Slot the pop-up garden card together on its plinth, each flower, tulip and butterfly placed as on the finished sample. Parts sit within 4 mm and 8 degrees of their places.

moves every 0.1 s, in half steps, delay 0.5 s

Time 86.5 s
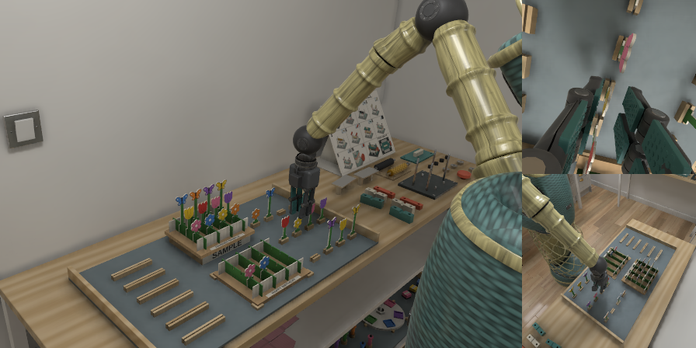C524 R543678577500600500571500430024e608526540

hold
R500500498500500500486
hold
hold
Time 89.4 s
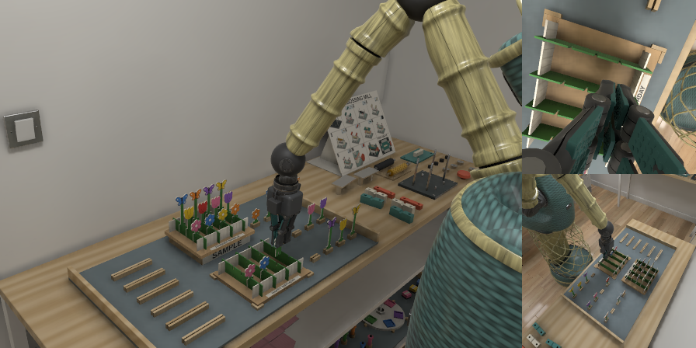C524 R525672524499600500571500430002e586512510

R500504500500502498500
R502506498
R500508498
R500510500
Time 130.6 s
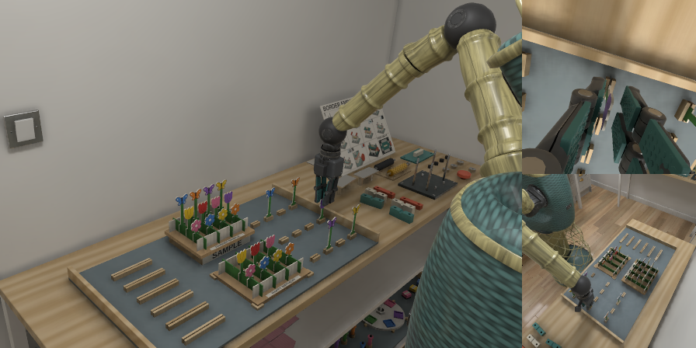C524 R564679599500600500571500430014e630533550

hold
hold
hold
hold
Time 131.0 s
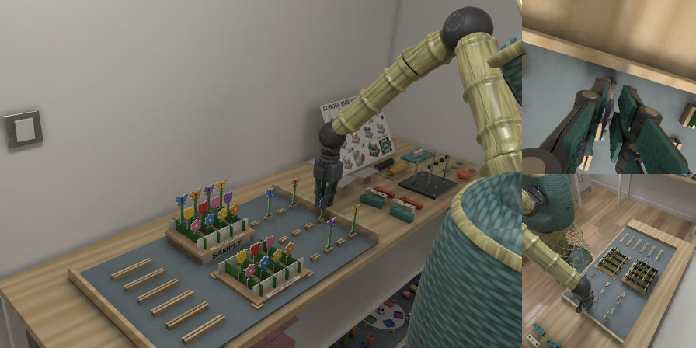C524 R564681599500600500571500430014e630535551

hold
hold
hold
R500498498
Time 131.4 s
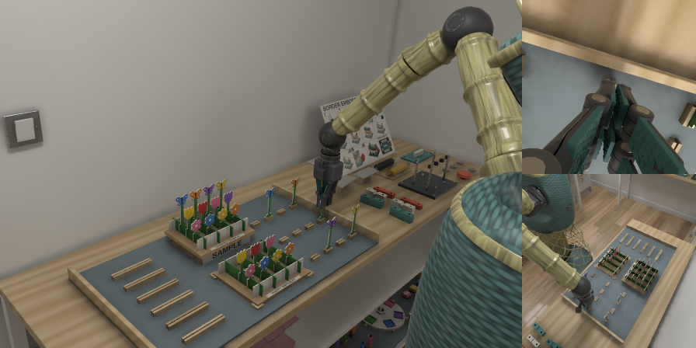C524 R564682599500600500571500430002e630535551

hold
hold
hold
R500472498
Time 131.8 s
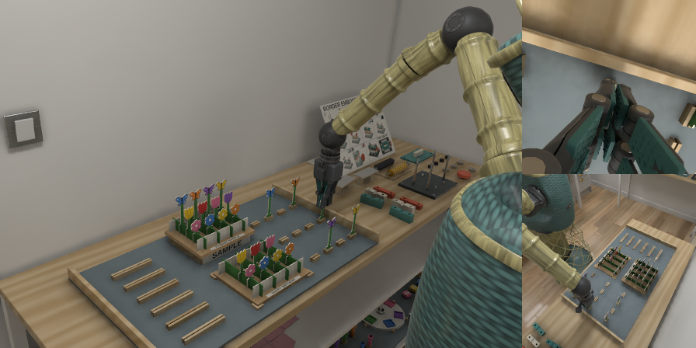C524 R564682599500600500571500430002e630535551

R497444494
R485430472
R471438448e498456462
R456456430e479458461
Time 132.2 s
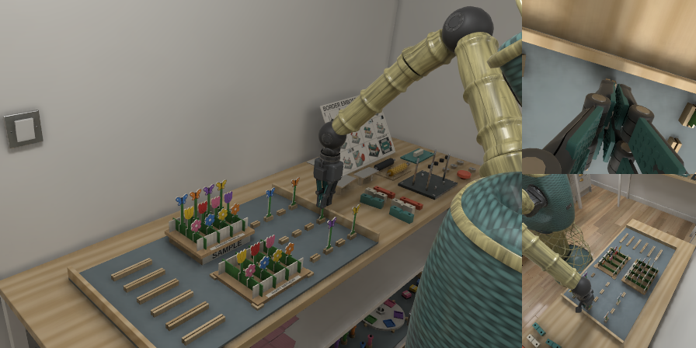C524 R564681599500600500571500430002e630535551

R450474419e466464463
R447486413e458468464
R447490412e456472465
R449496413e452476465
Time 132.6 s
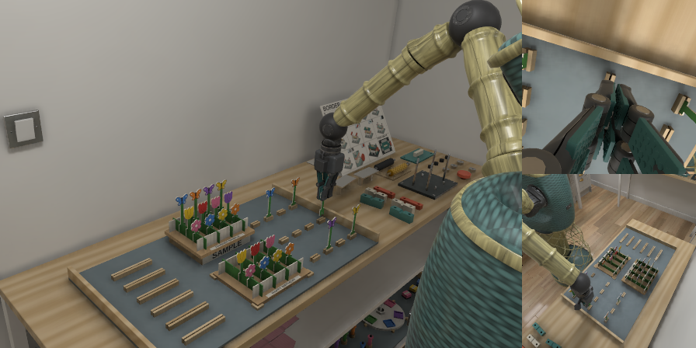C524 R563672597499600500571500430002e632529547

R449498411e449478464
R449498413e449480464
R447500412e447482462
R447500412e447484462
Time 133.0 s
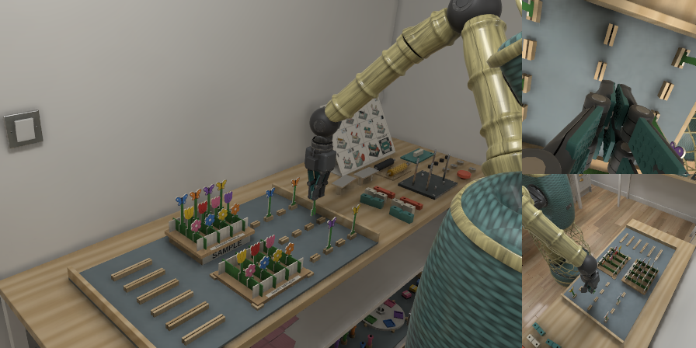C524 R554666583500600500571500430002e625521538

R449500415500502500500e449486462
R454500420
R460502430
R472512454
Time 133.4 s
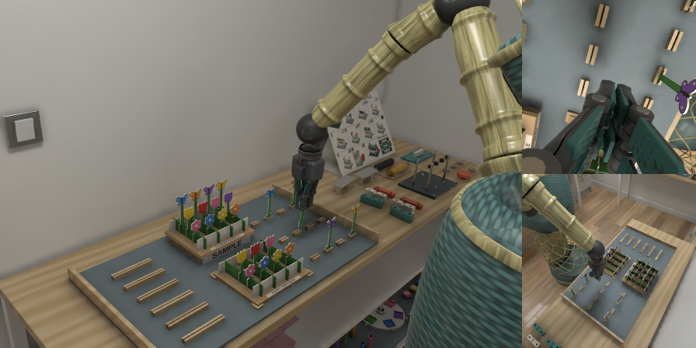C524 R543665564500600500571500430002e613515530

R486522478
R495518493
hold
hold
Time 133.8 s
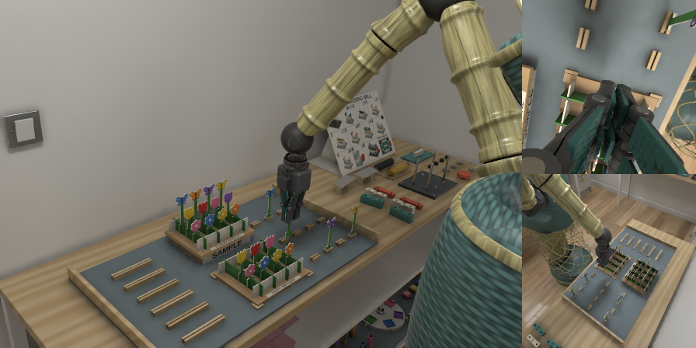C524 R531665544501600501571500429002e601512521

hold
R500500500
R500506500
R502508500
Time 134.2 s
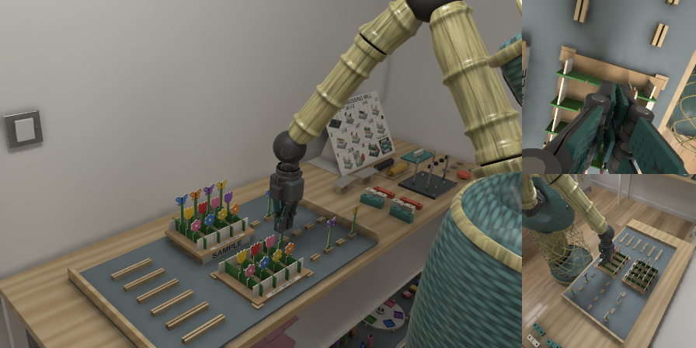C524 R527668537500600500571500429002e594513518

R500510500
R500510500
R500510500
R500510498
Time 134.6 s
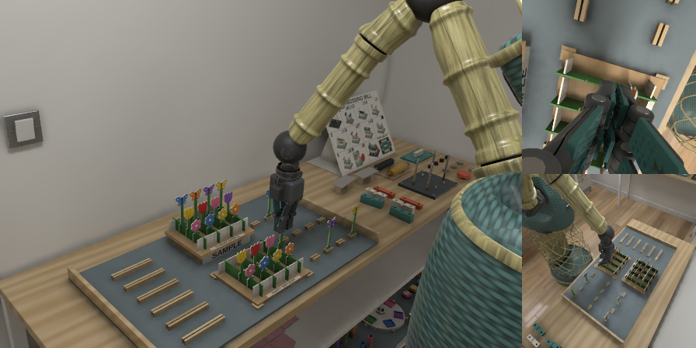C524 R527668537500600500571500429002e594512518

R500512498e497508509
R500512500e498508511
R500512500e495506507
R500510500e494506503
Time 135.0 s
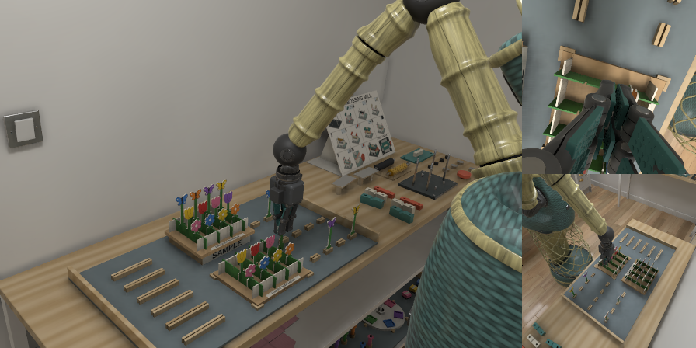C524 R527670537500600500571500429002e593513518

R500510498e494506501
R500508498e494504501
Re496502501
R500502500
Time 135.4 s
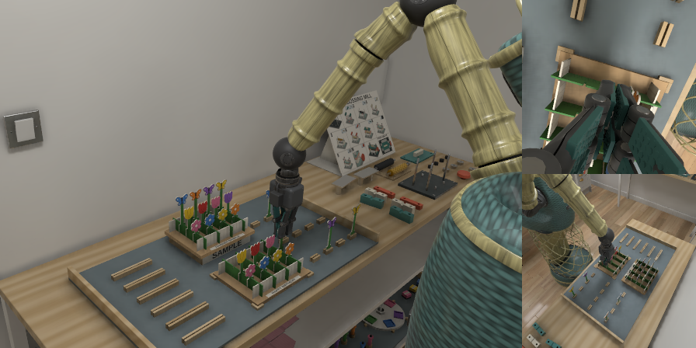C524 R527673537500600500571500429002e592515519

hold
R500500500500500500510
R500500498500500500508
hold
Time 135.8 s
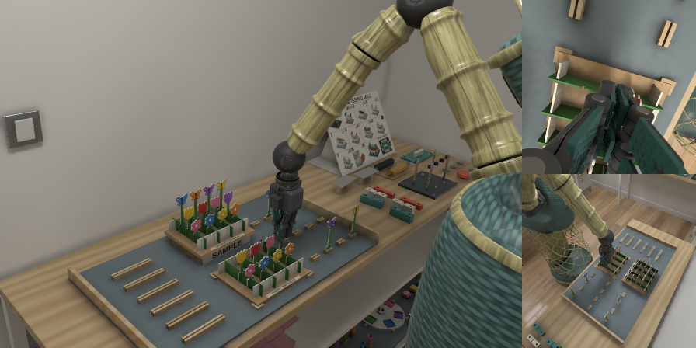C524 R527675537500600500571500429002e590516520

hold
hold
hold
hold
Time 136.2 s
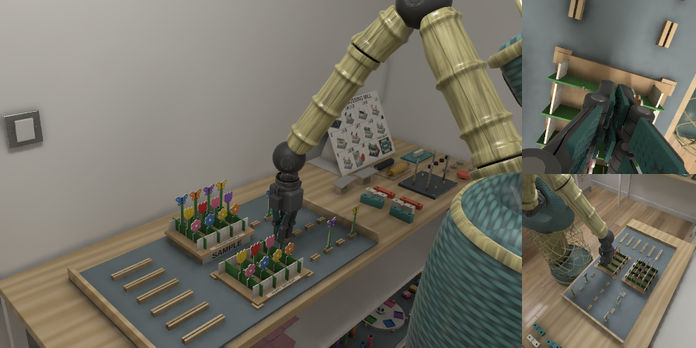C524 R527675537500600500571500429010e590516520

hold
hold
hold
hold
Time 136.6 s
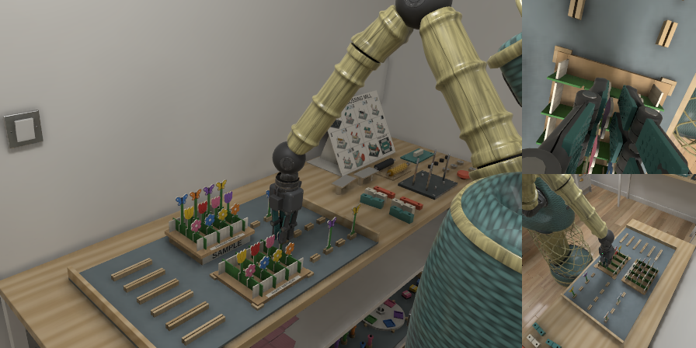C524 R527675537500600500571500429014e590516520

hold
hold
hold
R500494500
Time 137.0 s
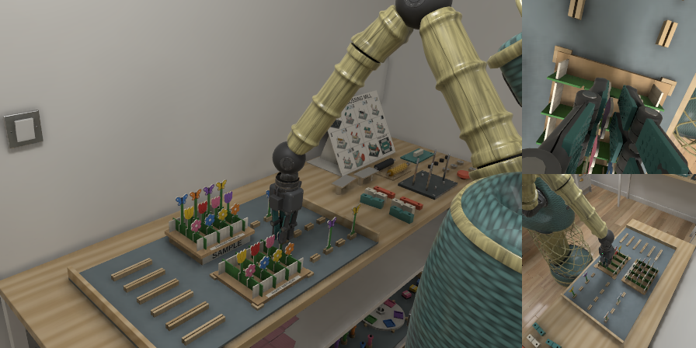C524 R527675537500600500571500429014e590516520

R500468500
R500436500500500500510
R500412510
R497410529e567472499
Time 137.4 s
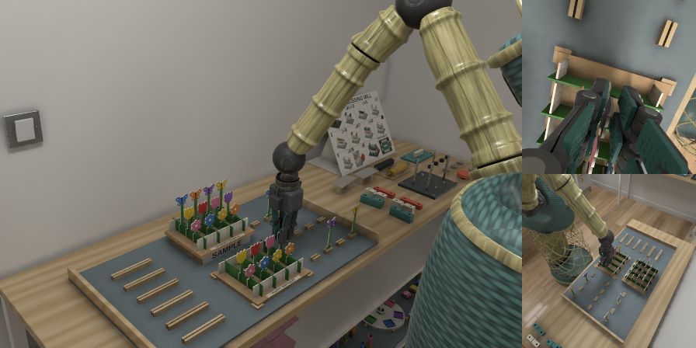C524 R527675537500600500571500429014e590516520

R492444564
R490482597
R488502613498500500500e514540561
R486504614e514544562
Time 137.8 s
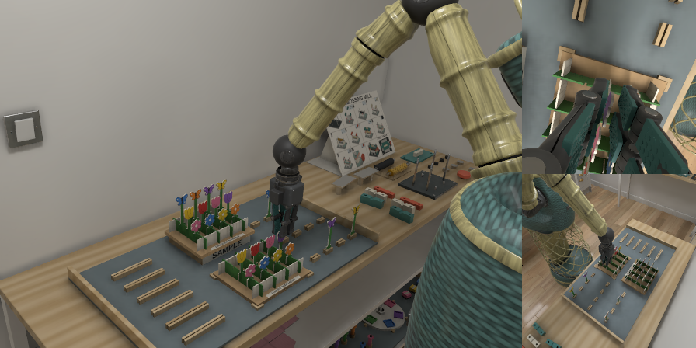C524 R527669537500600500571500429014e594513518

R488500613e509544555
R488502611e502544550
R488504611e500546549
R490510609e496550547
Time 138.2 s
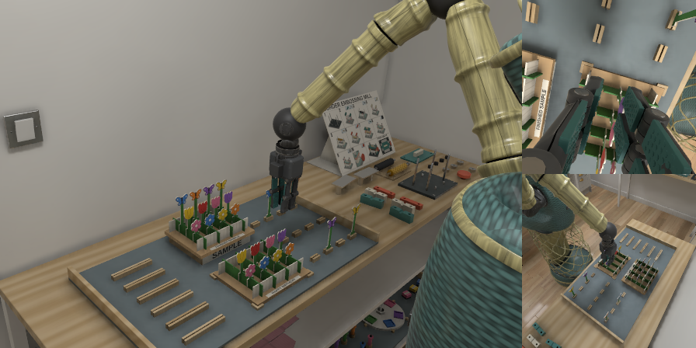C524 R526656547500600500571500429024e604512522

R490518601e489552544
R490528589e486550541
R491536558
R496538525
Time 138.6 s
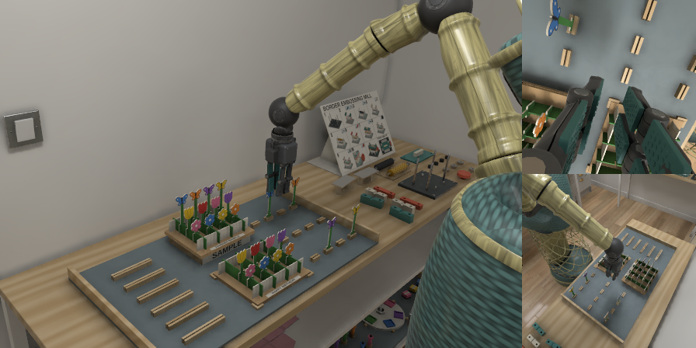C524 R523656574500600499571499429024e607522535

R499524504
hold
hold
hold
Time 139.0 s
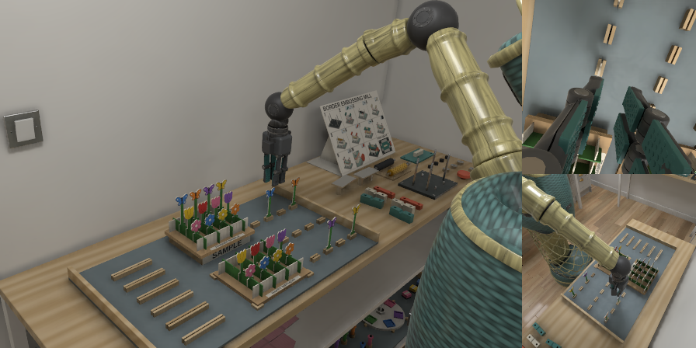C524 R521660596500600499571499429024e605533545

R500520500
R500540500500500500490
R500546500
R500536500
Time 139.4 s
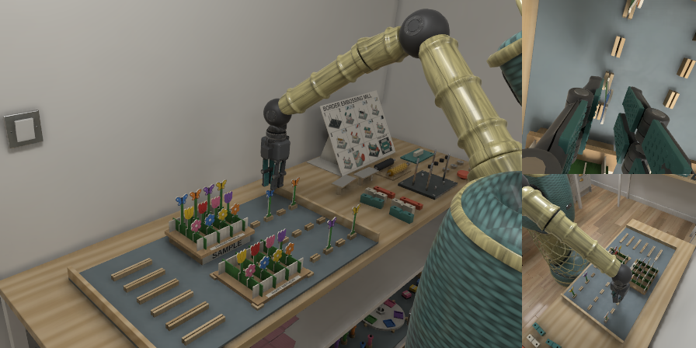C524 R521666600500600499571500429024e603537547

R500518498e501512508
Re505506505
hold
R500498498500500500486
